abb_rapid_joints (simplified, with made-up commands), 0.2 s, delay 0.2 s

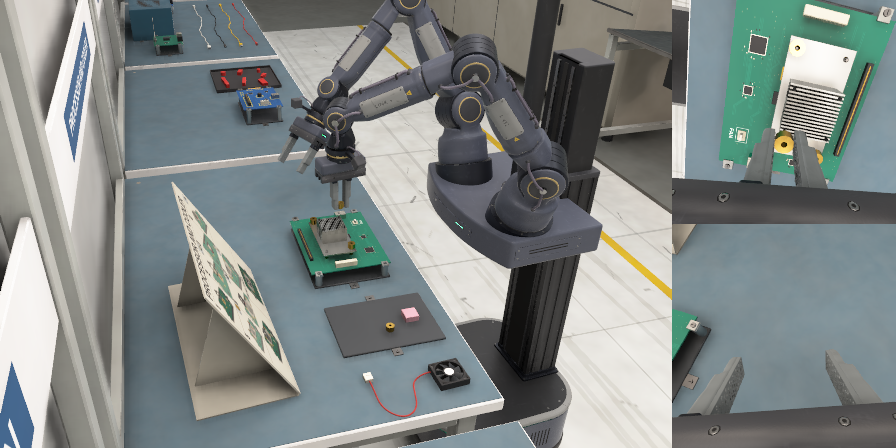R joints 0 24 -12 112 44 10 103, 544 -237 116, 60 22 -77, 34 -94 0, 78. L joints -27 43 -5 83 -17 64 126, 499 38 130, -1 0 -100, 100 7 -1, 17. Torso joints 523. Base. Camera 957 1341 908, -28 -81 -52, -95 32 0
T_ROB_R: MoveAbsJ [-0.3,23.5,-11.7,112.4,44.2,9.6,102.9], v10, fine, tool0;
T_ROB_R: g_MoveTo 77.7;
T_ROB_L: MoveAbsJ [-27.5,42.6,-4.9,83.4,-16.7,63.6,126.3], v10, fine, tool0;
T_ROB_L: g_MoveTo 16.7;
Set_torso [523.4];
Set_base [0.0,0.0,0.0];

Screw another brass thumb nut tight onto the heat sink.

T_ROB_L: MoveAbsJ [-33.9,48.5,-8.9,82.2,-12.5,59.7,147.6], v150, fine, tool0;
T_ROB_L: g_MoveTo 0.0;
Set_base [-0.1,0.1,0.0];
